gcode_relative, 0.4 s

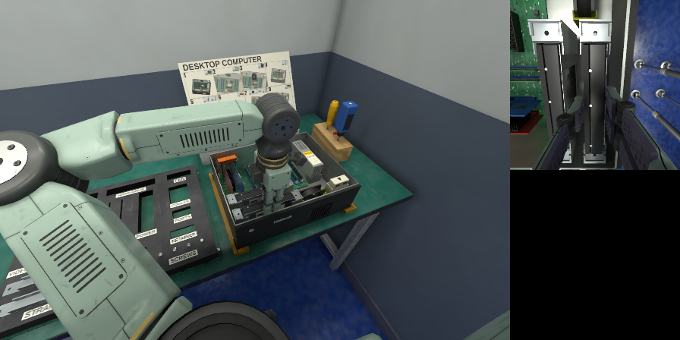R 522 -181 84, 0 0 -100, -100 -1 0, 26. Base. Camera 233 -30 512, 67 -26 -69, -36 -93 0

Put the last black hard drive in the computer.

G91 G1 X0.0 Y-0.1 Z-7.4 A0.0 B0.0 C0.0 S9.8
